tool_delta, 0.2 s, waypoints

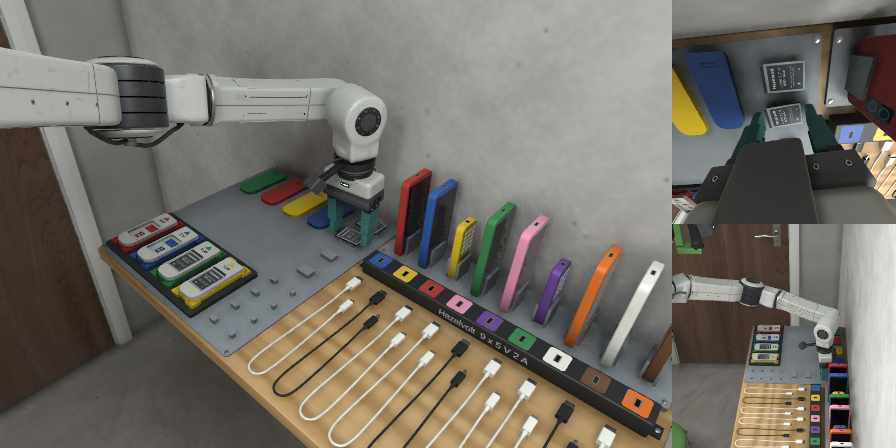R 38 520 717, 0 100 0, 80 0 -60, 58. Base. Camera 544, 1 58 82, 100 -2 0

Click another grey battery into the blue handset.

R500500503500500502487 B500500500
